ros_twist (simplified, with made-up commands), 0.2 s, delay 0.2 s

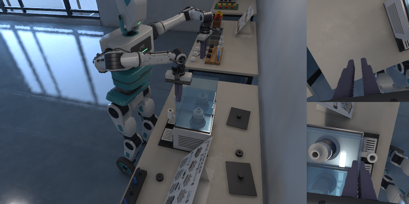R 480 -144 1062, 0 0 -100, -97 -26 0, 3. L 420 300 1100, 0 0 -100, 0 -100 0, 16. Base. Camera 922 -961 1809, -47 62 -63, 83 56 -6

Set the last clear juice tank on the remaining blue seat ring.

right_twist: {linear: {x: 0.002, y: 0.005, z: -0.002}, angular: {x: 0.00, y: 0.00, z: 0.00}}
right_gripper: {position: 0.000}
left_twist: {linear: {x: 0.000, y: 0.000, z: 0.000}, angular: {x: 0.00, y: 0.00, z: 0.00}}
left_gripper: {position: 0.016}
cmd_vel: {linear: {x: 0.000, y: 0.000}, angular: {z: 0.00}}
